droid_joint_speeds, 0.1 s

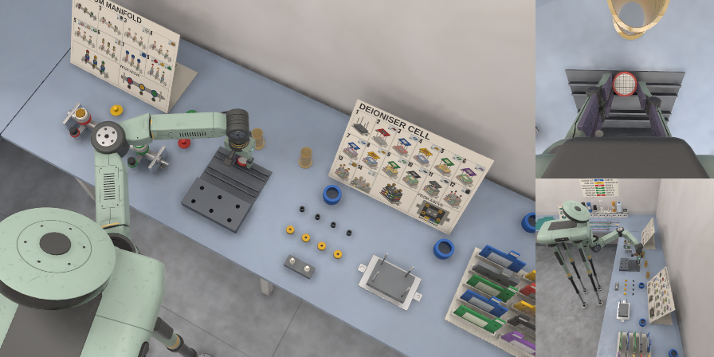R joints -28 100 90 100 80 88 121, 697 -198 33, 0 0 -100, -24 -97 0, 39. Torso joints 602. Base. Camera -63 -516 1771, 38 12 -92, 25 -97 -2

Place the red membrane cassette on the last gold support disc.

[-0.03, 0.02, -0.02, 0.06, -0.02, 0.01, -0.03, 0.71, 0.000, 0.000, 0.000, 0.00]
